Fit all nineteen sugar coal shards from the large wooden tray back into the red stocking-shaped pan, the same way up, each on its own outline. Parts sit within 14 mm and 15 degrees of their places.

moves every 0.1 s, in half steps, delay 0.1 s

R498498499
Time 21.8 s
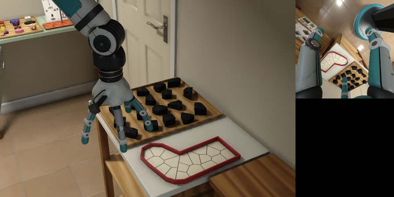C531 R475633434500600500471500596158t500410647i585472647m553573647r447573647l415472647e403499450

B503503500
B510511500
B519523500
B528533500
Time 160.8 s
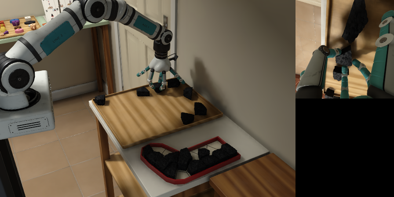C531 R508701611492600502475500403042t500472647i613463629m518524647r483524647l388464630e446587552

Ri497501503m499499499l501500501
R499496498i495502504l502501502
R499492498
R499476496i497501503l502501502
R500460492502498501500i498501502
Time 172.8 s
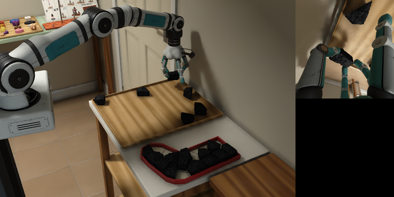C531 R527688619500600500400500501053t500467646i609465633m521529647r479528647l393465634e450601555

R499494498
hold
hold
R498492491500506500500
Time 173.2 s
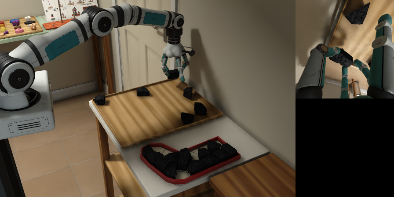C531 R527687619500600500400500501053t500467646i609465633m521529647r479528647l395466636e450601555

R499488481500518500500
R500486459501540498500
R500488436502564499500
R502486420502584501500
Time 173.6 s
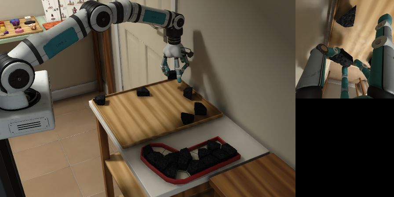C531 R527685609501600500408500538053t500467646i609464633m521529647r479528647l395466636e450591551

R503488410499594502500
R503492408499598502500
R503496408500600500500
R505496408500600500500
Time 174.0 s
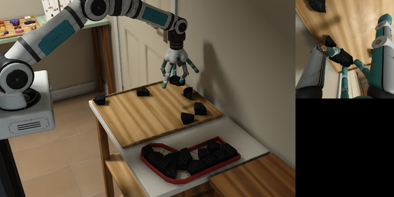C531 R528684591500600501450500587053t500467646i609464633m521529647r479528647l395466636e449579541

R505496408500600500500
R506498406500600500500
R506498406499598502500
R505498408499598502500
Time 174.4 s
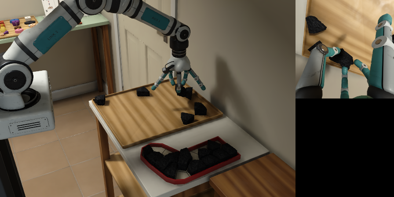C531 R530684571500600501523499597053t500467646i609464633m521529647r479528647l395466636e449572532

R505498410500600500500
R507498409500600500500
R507498409500600500500
R507498409500600500500
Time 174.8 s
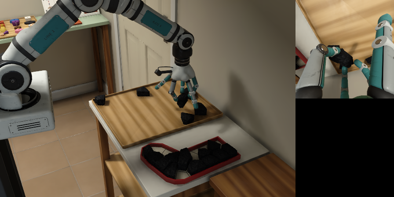C531 R531684552501600501584499554053t500467646i609464633m521529647r479528647l395466636e449567523

R507498411499598502500
R508496411500598500500
R509498409500600500500
R507498409500600500500
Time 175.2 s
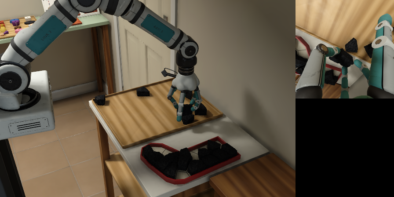C531 R533684532501600500598499482053t500467646i609464633m521529647r479528647l395466636e449565514

R507498411500598500500
R508498411500598500500
R510498412500600500500
R510498412500600500500t500502500m497499499r502497499
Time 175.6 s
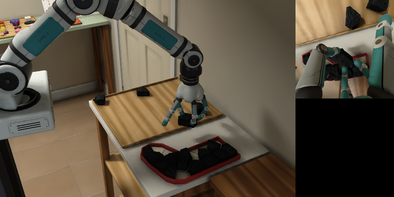C531 R536684511501600500551500414053t500467646i609464633m521529647r479528647l395466636e450565506

R510498414500598500500
R507498423500586500500
R506498437500572500500
R504498460500546500500
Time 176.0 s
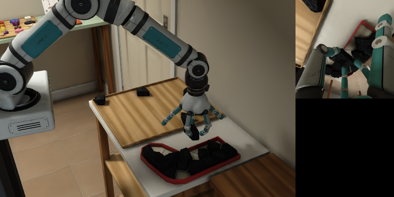C531 R538684497501600500497500400053t500467647i609464633m521529647r479528647l395466636e452566498

R502498478498524499500
hold
hold
hold
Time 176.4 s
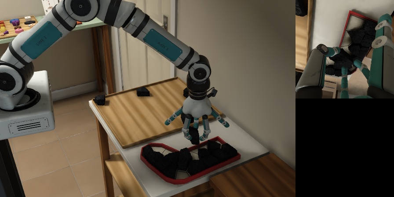C531 R538684494501600499486500401053t500467647i609464633m521529647r479528647l395466636e452566497

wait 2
R499498502
Rm499498500r503498499
hold
R498498499502502499500
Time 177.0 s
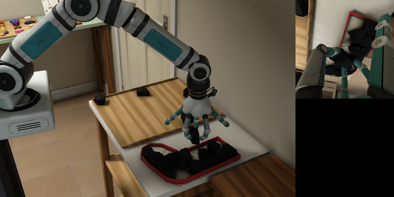C531 R538684494501600499487499401053t500467647i609464633m521529647r479528647l395466636e452566498

hold
R496498499500500500500
hold
hold
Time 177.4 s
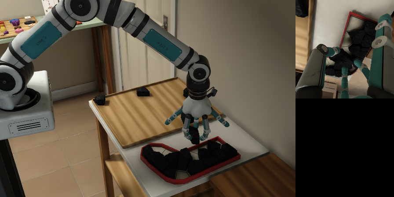C531 R538684494501600500486500401053t500467647i609464633m521529647r480528647l395466636e452566498

hold
R494510498
R492520498
R492524498
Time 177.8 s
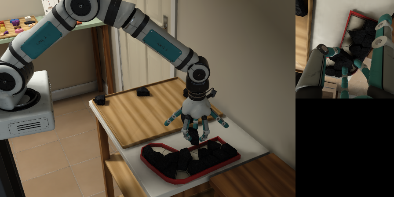C531 R537687494501600500486500401053t500467647i609464633m521529647r480528647l395466636e452567497

R496524501
R499524498
R500522492
R503518480500502500500
